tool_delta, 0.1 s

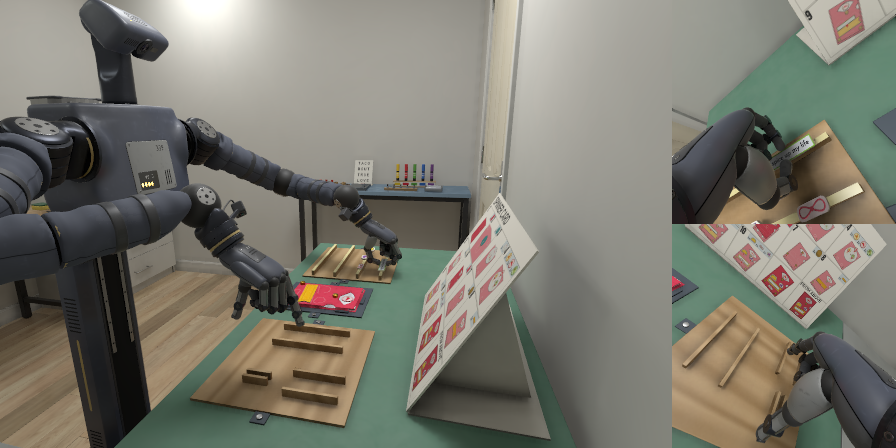R -123 320 622, 0 100 0, 97 0 -24, 72, tips 15 -12 123, 15 105 124, 6 44 74, -10 40 66, -21 39 60. L 128 394 1058, 3 100 -1, -97 3 25, 5, tips 18 -32 106, 18 -61 108, 7 -44 64, -10 -41 57, -22 -41 52. Camera 412, 0 24 97, 100 2 0

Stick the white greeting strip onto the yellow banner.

R500500500t500500500i500500500m501499500r500500500l500500500 L515511480500500500495t500496499i500504499m500499500r499499499l500499499
